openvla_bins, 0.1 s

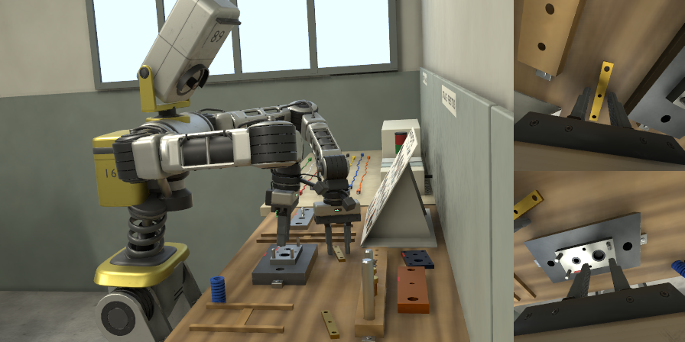R 61 157 1506, -6 98 19, -22 17 -96, 34. L 206 197 1619, 7 98 16, -100 7 -1, 32. Base. Camera 485, -7 -98 -16

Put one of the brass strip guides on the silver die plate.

128 127 128 128 128 128 79 128 128 128 128 128 128 75 128 128 128
